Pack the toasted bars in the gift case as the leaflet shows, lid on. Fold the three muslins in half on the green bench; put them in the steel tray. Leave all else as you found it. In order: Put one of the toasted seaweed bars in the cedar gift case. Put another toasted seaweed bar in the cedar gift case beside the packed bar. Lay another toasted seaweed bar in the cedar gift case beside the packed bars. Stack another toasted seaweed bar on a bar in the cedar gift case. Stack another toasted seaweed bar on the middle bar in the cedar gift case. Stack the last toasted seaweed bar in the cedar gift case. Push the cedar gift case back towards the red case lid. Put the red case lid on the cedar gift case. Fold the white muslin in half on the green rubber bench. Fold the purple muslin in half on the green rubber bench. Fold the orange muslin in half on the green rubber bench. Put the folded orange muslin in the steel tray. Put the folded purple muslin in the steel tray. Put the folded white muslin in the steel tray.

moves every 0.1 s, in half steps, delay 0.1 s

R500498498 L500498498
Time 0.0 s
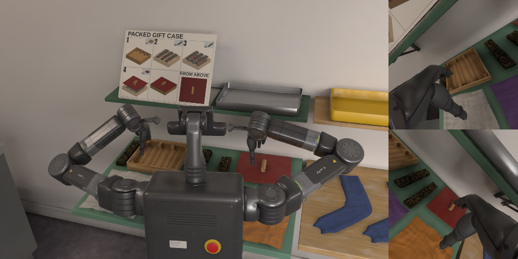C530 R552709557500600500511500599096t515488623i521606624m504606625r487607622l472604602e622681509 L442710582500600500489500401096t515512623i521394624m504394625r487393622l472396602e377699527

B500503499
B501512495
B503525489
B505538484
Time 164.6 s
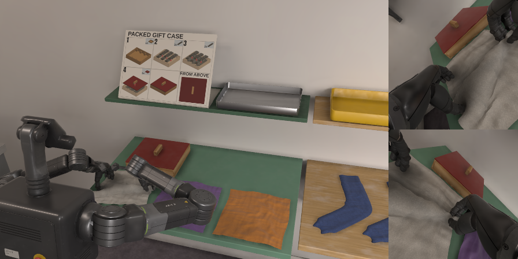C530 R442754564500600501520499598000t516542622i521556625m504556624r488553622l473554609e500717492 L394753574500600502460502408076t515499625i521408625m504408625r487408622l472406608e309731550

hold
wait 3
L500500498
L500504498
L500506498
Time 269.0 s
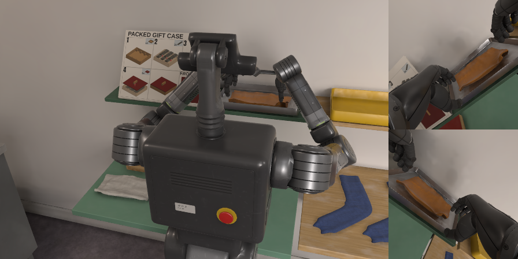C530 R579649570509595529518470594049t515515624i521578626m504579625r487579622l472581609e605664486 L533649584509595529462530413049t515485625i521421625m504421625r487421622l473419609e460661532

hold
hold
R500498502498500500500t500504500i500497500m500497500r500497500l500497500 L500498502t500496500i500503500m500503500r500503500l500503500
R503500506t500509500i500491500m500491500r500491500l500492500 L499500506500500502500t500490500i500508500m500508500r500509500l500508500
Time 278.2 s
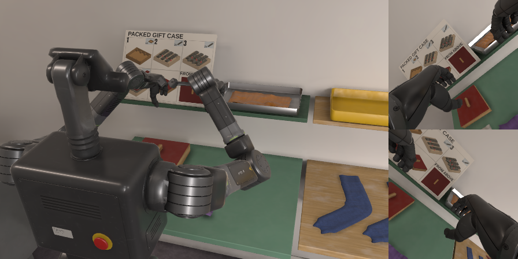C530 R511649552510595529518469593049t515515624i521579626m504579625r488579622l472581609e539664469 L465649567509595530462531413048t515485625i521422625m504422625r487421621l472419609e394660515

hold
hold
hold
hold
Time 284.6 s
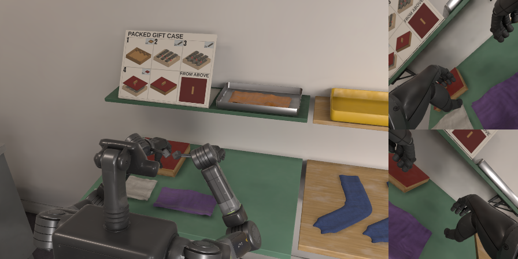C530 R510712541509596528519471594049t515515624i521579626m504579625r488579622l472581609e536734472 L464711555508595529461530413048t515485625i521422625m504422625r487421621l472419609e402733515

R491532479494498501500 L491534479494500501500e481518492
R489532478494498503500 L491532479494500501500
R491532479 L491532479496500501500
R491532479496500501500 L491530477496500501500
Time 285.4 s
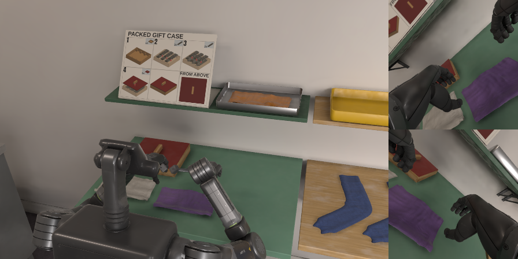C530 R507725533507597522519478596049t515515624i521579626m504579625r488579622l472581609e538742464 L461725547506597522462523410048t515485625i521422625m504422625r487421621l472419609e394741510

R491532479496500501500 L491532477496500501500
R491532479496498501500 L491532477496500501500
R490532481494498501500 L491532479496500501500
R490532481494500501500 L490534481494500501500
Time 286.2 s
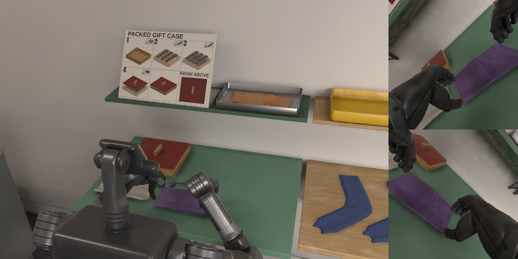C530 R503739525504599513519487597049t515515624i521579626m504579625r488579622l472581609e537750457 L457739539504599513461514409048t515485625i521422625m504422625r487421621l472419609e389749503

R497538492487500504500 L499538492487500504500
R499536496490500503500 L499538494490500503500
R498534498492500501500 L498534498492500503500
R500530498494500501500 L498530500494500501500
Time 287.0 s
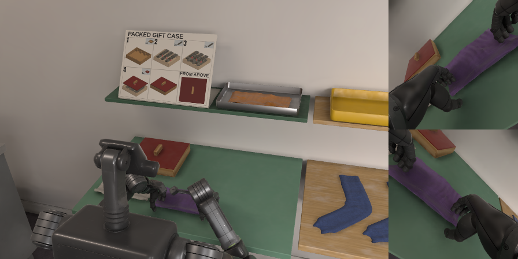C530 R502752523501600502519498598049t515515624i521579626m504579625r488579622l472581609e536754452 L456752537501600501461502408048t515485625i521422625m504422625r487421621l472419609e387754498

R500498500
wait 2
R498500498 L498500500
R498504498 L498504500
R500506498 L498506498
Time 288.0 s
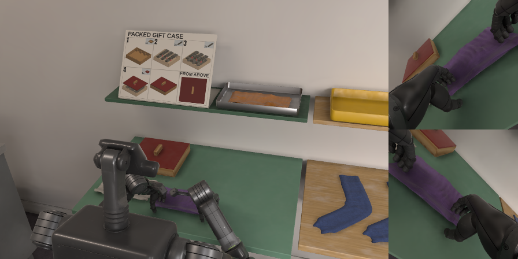C530 R503754523501600502519498598049t515515624i521579626m504579625r488579622l472581609e536755451 L456754537501600501461501408049t515485625i521422625m504422625r487421621l472419609e387754498

R500502498 Lm500499500
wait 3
Rt500499500
hold
Li500499500
hold
Rt500502500i500497500m500497500r500497500l500498500 Lt500497500i500503500m500502500r500503500l500502500
R500502502t500508500i500491500m500492500r500491500l500492500 L502500502t500492500i500509500m500508500r500508500l500508500
R499500504t500512500i500488500m500488500r500488500l500489500 L501500504t500488500i500512500m500512500r500512500l500511500
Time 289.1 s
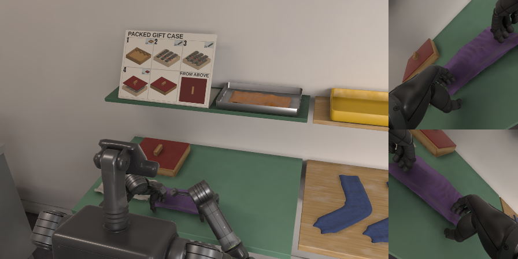C530 R503754523500600502519498598048t515515624i521577626m504578625r488578622l472580609e536755451 L457754537501600501461502408047t515485624i521423625m504422625r487422621l472420609e387754498

R501500506i500494500m500493500r500494500l501491500 L503500506t500497500i500501500m500500501r500505500l500505500
R501502506t500505500i500495500m500495500r500496500 L503500506t500492499i500503499m500501500r500504500l500504500
R501502508500500500500t500504500 L503500506t501486497i500506498m500502499r500503500l500504500
R501500508t500502500m500499500r500496500l500497500 L503500506t501483496i500509498m500505499
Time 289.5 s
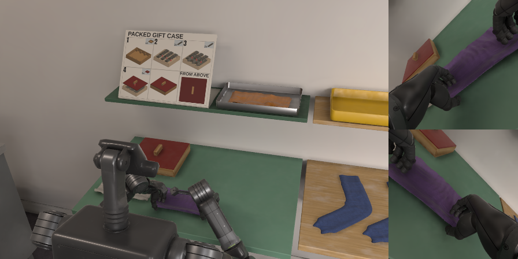C530 R503754524500600501519499598032t515521625i521568626m504568625r488568622l473570609e536755451 L457754539501600501461501408031t515475624i521430625m504429625r487431621l472428609e387754498

R503500508t501510498i500496499m500499500r500494500l500494500 L503500506i500507499
R503500508t501517496i500493498m500496499r500494500l500494500 L503500504t499507503i500499502m500502501l501500500
Rt501518496i500492498 Lt499506503i500496502m500499501r500502500l501502500
Rm500497499r500497499l500497500 Lt500498500i500501500m500500501r500503500l500503500
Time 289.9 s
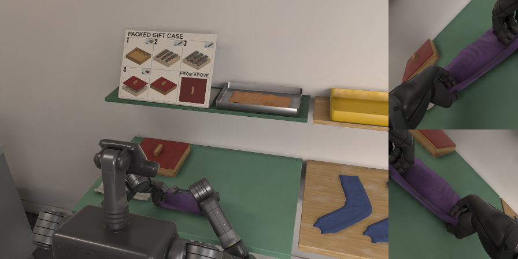C530 R503754526500600501519499598016t515532623i521562624m504564624r488562622l473564609e536754452 L458754540501600501461501408016t515466623i521437624m504434624r487434621l472432609e388753499

Rt500503500m500498500r500497499 Lt501489497i500504499m500502500r500504500l500505500
Rt500497501i500500501l500497500 Lt501493499i500502500
Rt500495502i500501501r500497500 Lt500500501m500501500r500502500
Rt500495502l500497500 L498500498t499504502i500498501r500502500l500502500
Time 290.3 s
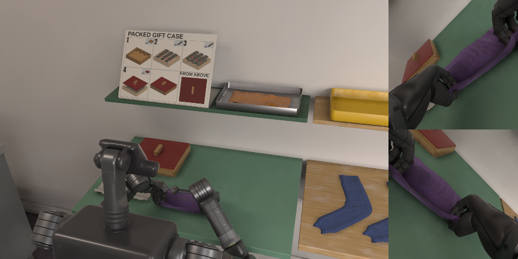C530 R503754526500600501519499598009t516537622i521558624m504562624r488559621l472561609e536754452 L458754540501600501461501408008t516460622i521439624m504435624r487438621l472436609e388753499

Rr500498500 Li500499500m500501500r500503500l500502500
Rt500498501m500499501r500498500 Lt500503501m500501501
Ri500501501l500499500 Li500499501
Rl500499500 Lt500503501l500501500
Rm500499500r500499500l500498500
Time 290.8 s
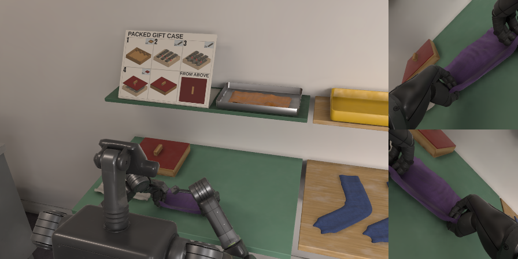C530 R503754526500600502519498598013t515532624i521559625m504561625r488556621l472558609e536754452 L458754540501600501461502408013t516465624i521438625m504436625r487441621l472438609e388753499

Ri500499500r500499500 Lt500501500m500501500r500501500l500501500
Rm500499500 Ll500501500
Rt500503500i500498500m500498500r500499500 L500502500t500497499i500501500m500502500
R500500502t500509498i500495499m500497499 L500500502t501491498i500504499m500503500r500501500
R499502504t501515495i499492497m500495498r500499500l500499500 L501500504t501486496i500507498m500505499
R499502504t501515495i499491497m500494498r500498500l500498500 L501500504t501486496i500507498l500501500
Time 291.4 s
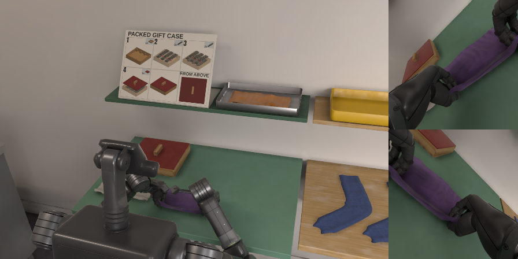C530 R503754527500600502519498598009t516535624i521557625m504560625r488555621l472557609e536754452 L458754540501600501461502408010t516463623i521440625m504438625r487442621l472440609e388753499

R501500504 L501500504t501490496m500504499r500501500l500502500
R501500504t501509497 L501500504i500505498r500502500
R501500504t501510497r500499500l500499500 L501500504t500492497m500503499l500502500
Ri500493498m500497500r500499500 L501500504
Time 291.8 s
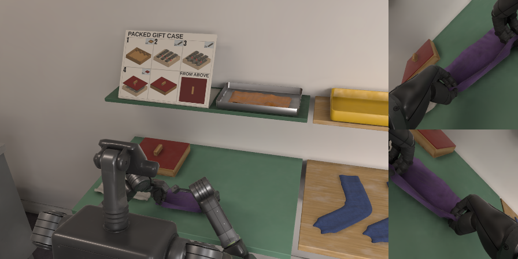C530 R503754528500600501519498598000t516540622i520554624m504556624r488553621l472555609e536754453 L458754541501600501461501408000t516456621i521443624m504442624r487443621l472442609e388753499

Rl500499500
R500502500t501511496r500498500l500499500 Li499505499r500501500
Ri500492497m501496499l500498500
Lt501491497
Rr500499500 Li500506498l500501500
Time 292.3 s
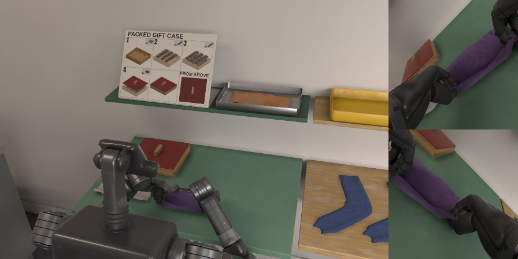C530 R503754528500600502519498598000t516540623i521554625m504554625r488551621l472553610e535754453 L459754542501600501461501408000t516457622i521444624m504443624r487445621l472443609e389753499

Rt500512495i499492497 Lm500502500r500501500
Lt501490496
hold
R500502498 Lm500502499
R500498500 L500496500502500500500
R502492500502500500500 L500490500
R502482502504500499500 L500480502506500499500
R502470502508500497500 L502468502508500497500i499507498
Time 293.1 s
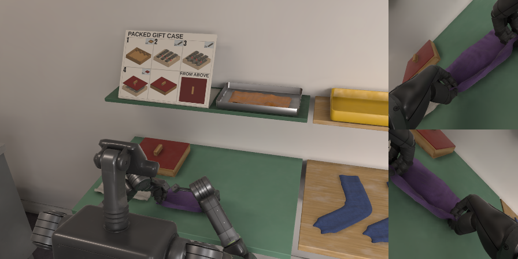C530 R504753529500600502519498598000t516540623i521554625m505554625r488550621l472552609e535753453 L459753542500600502461502408000t516456622i521443624m504444624r487446621l472444609e389753500

R501460504510500497500 L501460504510500497500
R501456506512500498500 L501458508512500498500
R503456510513500496500 L503458510512500498500t501490496r500501500l500501500
R504456513513500496500t501512496 L504456515515502496500m500502500
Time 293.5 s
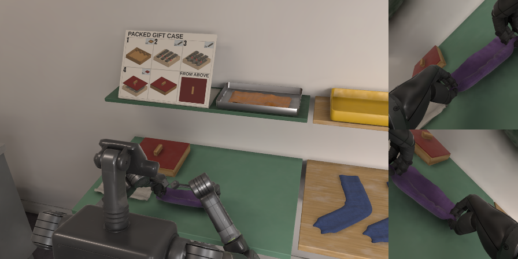C530 R504746530502600509519490598000t516540623i521554625m505554625r488550621l472552609e536752455 L459746544502600510461510408000t516456622i521443625m504444624r487446621l472444609e390751502

R504458515513500496500i499491497 L504456515515502496500
R506458517515500496500 L504458517515500496500
R506458517515500496500r500499500l501499500 L506460517513500496500
R506460517515500496500t501513495m500496498 L506460517513500496500
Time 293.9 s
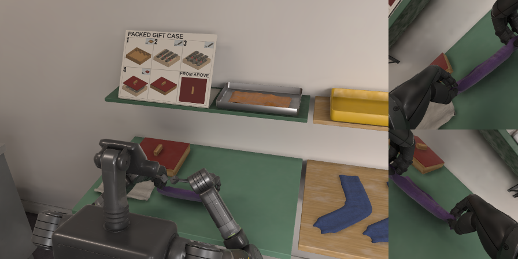C530 R505738534506598518519481596000t516540623i520554625m505554625r488550621l472552609e537749459 L460738548505598519461520410000t516456622i521443625m504444624r487447621l472445609e390748505

R506458517515500496500 L504458517515500496500
R504458515515500496500 L504458515515500496500
R503456510513500496500 L503456510515500496500
R503456508515500496500 L503456508515500496500
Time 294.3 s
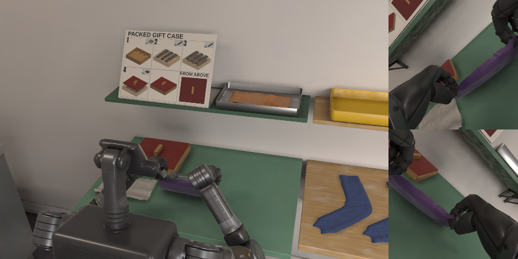C530 R507730538509596528518471594000t516540623i520555625m504554625r488549621l473551609e537746461 L461730552508596528461529412000t516456622i521443625m504444624r487447621l472445609e392745507

R501456506515500496500 L501456506515500496500
R501456504515500496500 L501456504513500496500
R502454502513500496500 L502454502513500496500
R502454500513502496500 L502454500515500496500
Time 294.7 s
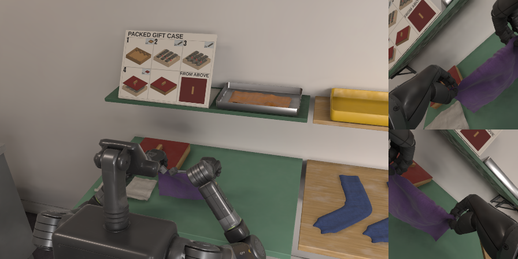C530 R507721540511592537517462591000t516540623i520555625m504554625r488549621l473551609e538743464 L462721554511592537463538415000t516456622i521443625m504444624r487447621l472445609e392742509

R500452500515500496500 L500452498515500496500
R498454500515500496500e507482509 L500454498515500496500e498482512
R500454498512500498500 L498454498513500496500
R500454498512500498500 L498454498513500496500
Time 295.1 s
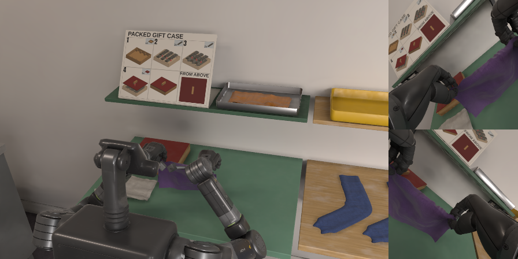C530 R507712541514588545516453587000t516541623i520555625m504554625r488549621l473551609e539740466 L462712554514588546464548420000t516456622i521443625m504444624r487447621l472445609e393739512

R499454496510500497500 L499454496511500495500
R499454496511500495500 L501452496510500497500
R499454496511500495500 L499454496510500497500
R499454496510500497500 L499454496510500497500
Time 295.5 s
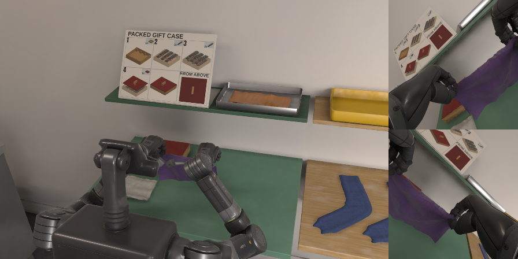C530 R507703540516584551515446583000t516541623i520555625m504554624r488549621l473551609e539736469 L462703554516584552465554424000t515456622i521443625m504444624r487447621l472445609e394735514

R499456496510500497500 L499458494510500497500
R499460496510500497500 L499460494510500497500
R499470496 L499470496508500497500
R499478496504500499500 L501478496
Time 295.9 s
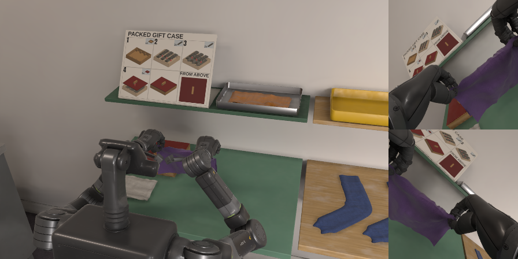C530 R507695540518580557514440579000t516541623i520555625m504554624r488549621l473551609e539732471 L462695554517580558466560427000t515456622i521443625m504444624r487447621l472445609e396731516

L500486498
R500494498502500500500
R500498498
hold
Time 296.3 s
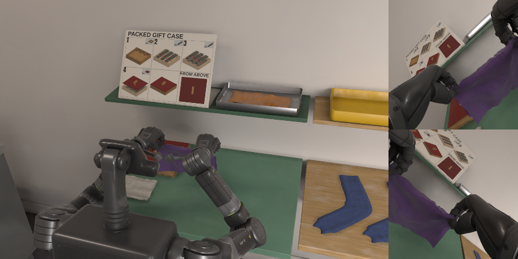C530 R507693540518579558513439578000t516541623i520555625m504553624r488549621l473551609e539731472 L462693554518579559467561428000t515456622i521443625m504444624r487447621l472445609e397730517

hold
hold
R498496498 L498496498
R499488496e496492498 L499488496502500500500e499494496
R499476496e491484493 L499476496e503486488
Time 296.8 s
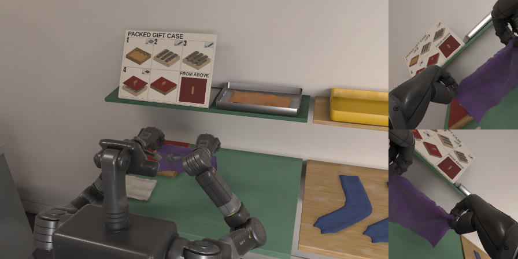C530 R507693540518579558513439578000t516541623i520555625m504553624r488549621l473551609e539731472 L462693554518579559467561428000t515456622i521443625m504444624r487447621l472445609e397730517

R499464494502500498500e485476488 L499464494e506478483
R499456496e484468484 L499458494e505470478
R499448496e484458484 L499450496e505460476
R500440498e484450486 L500442498e507452479
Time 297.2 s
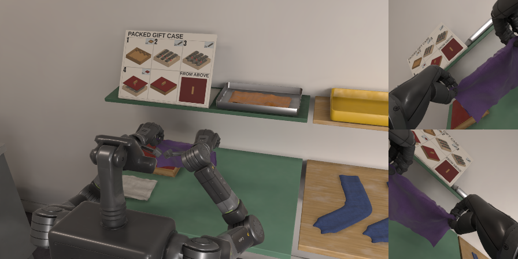C530 R507687539518579559513439578000t516541623i520555625m504553624r488549621l473551609e536727470 L462686553518578559467562429000t515456622i521443625m504444624r487447621l472445609e398725514

R498442498e485452488 L500442498502500498500e506452481
R500450500e488454486 L500448500e502456482
R500456498e492460483 L498456500e498460482
R500458498e492460483 L500458498500500500500e498458482
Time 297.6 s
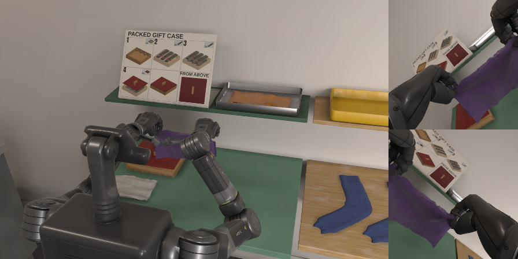C530 R507675539518579559513439578000t516541623i520555625m504553624r488549621l473551609e533716468 L462675553518578560467562429000t515456622i521443625m504444624r487447621l472445609e399716510

R500454498e490458485 L500456498e500456482
R498452498e490456487 L500452498e502454484
R498454498e492456487 L498454498e500456484
R498460500e494460485 L498458498e500458484
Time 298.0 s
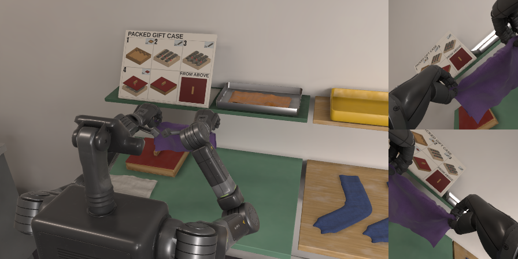C530 R507667539518579559513439578000t516541623i520555625m504553624r488549621l473551609e531707465 L462666553518578560467562429000t515456622i521443625m504444624r487447621l472445609e399707507

R500458500e492458487 L500458500e502458486
R500456500e491458489 L500454500500500500500e502456486
R500454498e491456491 L498454498e502456488
R500454498e493456491 L498454498e503456488
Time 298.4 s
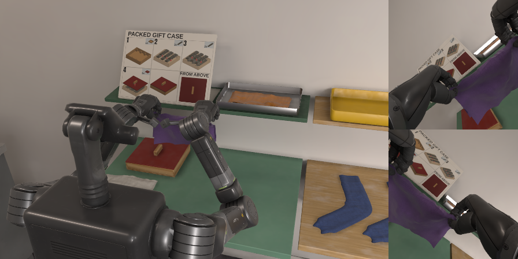C530 R507658540518579559513439578000t516541623i520555625m504553624r488549621l473551609e530699463 L462658553518578560467562429000t515456622i521443625m504444624r487447621l472445609e399698504

R500456498e493458491 L500458498e502458488
R500456498e493458491 L500458498500500500500e503458488
R500456498e491458493 L500456498e505458491
R500456498e491458495 L500456500e505458491
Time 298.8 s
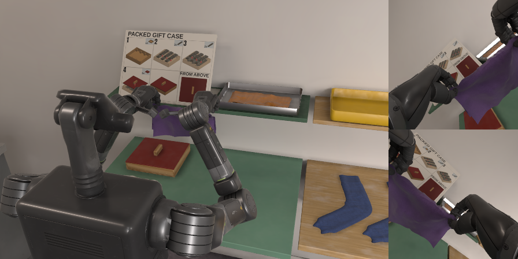C530 R507650540518579559513439578000t516541623i520555625m504553624r488549621l473551609e528690461 L462650553518578560467562429000t515456622i521443625m504444624r487447621l472445609e399690501

R500456500e491458495 L500456500e505458491
R498456500e490458497 L498456498e505458491
R498456498e490458499 L498454498500500500500e507458493
R498458498e490462499 L500458498e507462493
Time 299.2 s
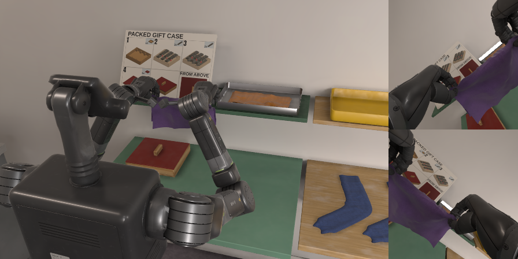C530 R507641540518579559513439578000t516541623i520555625m504553624r488549621l473551609e527682460 L462641554518578559467562429000t515456622i521443625m504444624r487447621l472445609e400682500

R500462498500500502500e490466497 L500462498e507466491
R500470498e489470493 L500470498e506472487
R500480498e489482495 L498480498e505484489
Re490494499 Le507494493
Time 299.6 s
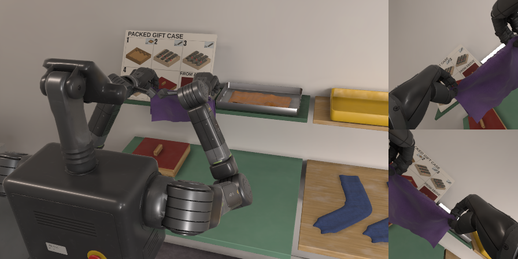C530 R507634540518579559514439578000t516541623i520555625m504553624r488549621l473551609e525675459 L462634554518578559467562429000t515456622i521443625m504444624r487447621l472445609e401675498

hold
hold
L500494498500500500500
hold
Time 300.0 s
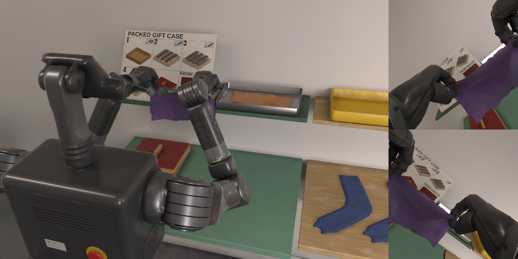C530 R507633540518579559513439578000t516541623i520555625m504553624r488549621l473551609e523675459 L462633554518579559467562429000t515456622i521443625m504444624r487447621l472445609e402674497

hold
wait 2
B502498500
B506491500
B513482500
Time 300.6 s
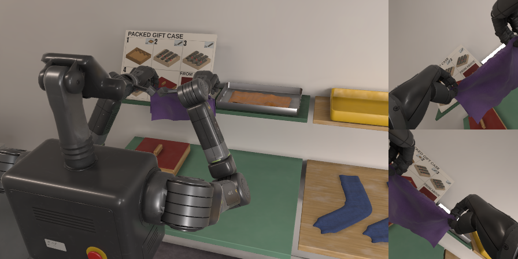C530 R507633540518579559513439578000t516541623i520555625m504553624r488549621l473551609e524675459 L462633554518579559467561428000t515456622i521443625m504444624r487447621l472445609e403674497

B521472501
B528463501
B534455501
B537450500
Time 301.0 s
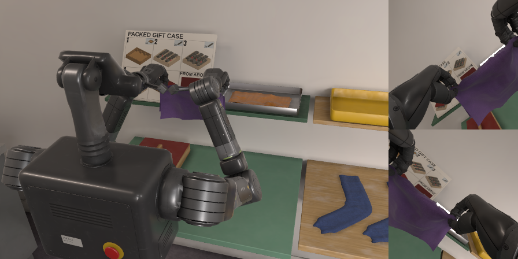C530 R518633544518579559513439578000t516541623i520555625m504553624r488549621l473551609e536675463 L473632558518578559467562429000t515456622i521443625m504444624r487447621l472445609e415674501

B540447501
B541446501
B541446501
B539448501
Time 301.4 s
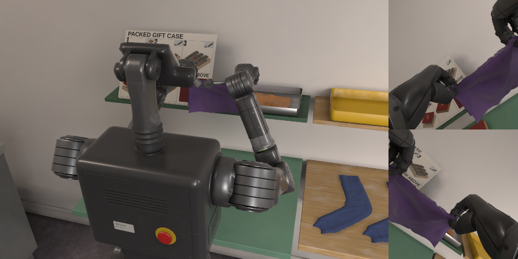C530 R545633554517579559513439578000t516541623i520555625m504553624r488549621l473551609e561675473 L500633567518579559467561428000t515456622i521443625m504444624r487447621l472445609e440674510

B536452501
B531458501
B526465500
B519474500
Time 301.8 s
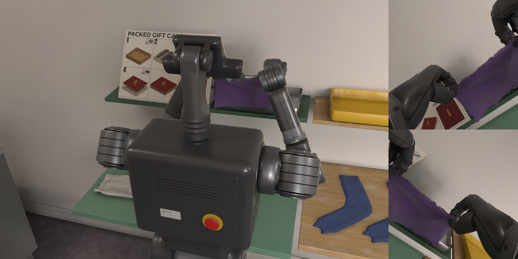C530 R569633563517579559513439578000t516541623i520555625m504553624r488549621l473551609e585675481 L524633576517579559467561428000t515456622i521443625m504444624r487447621l472445609e463674519

R490494497500500498500 B512483500
B505493501
hold
hold
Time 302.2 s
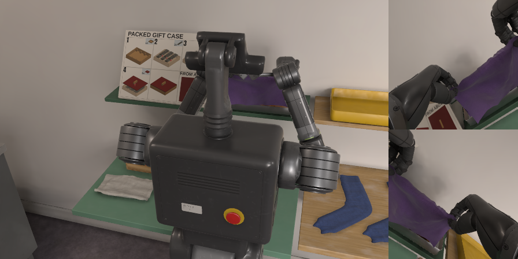C530 R578633566517579559513439578000t516541623i520555625m504553624r488549621l473551609e594674485 L533633579517579559467561428000t515456622i521443625m504444624r487447621l472445609e472674522

hold
hold
hold
hold
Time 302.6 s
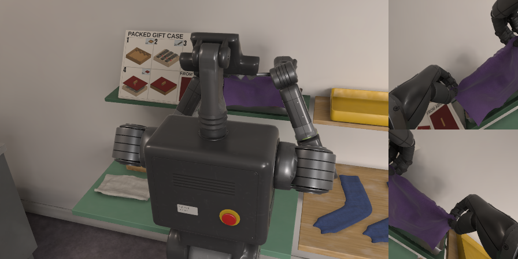C530 R576633566518579559512439578000t516541623i520555625m504553624r488549621l473551609e594674485 L531633579517579559467561428000t515456622i521443625m504444624r487447621l472445609e472674522

hold
hold
hold
hold
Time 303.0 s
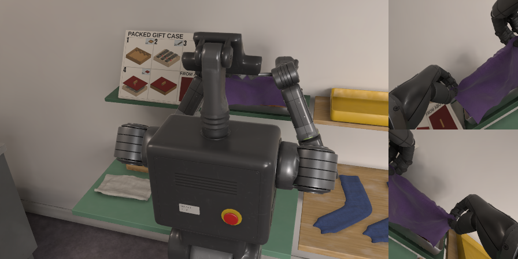C530 R577633566518579559513439578000t516541623i520555625m504553624r488549621l473551609e594674485 L532633579517579559467561428000t515456622i521443625m504444624r487447621l472445609e472674522

hold
R502494502e508492503 L502496502e495492505
R501490504e514484504 L503492506e491486511
R505484511e517476508 L504486513498502500500e490476517
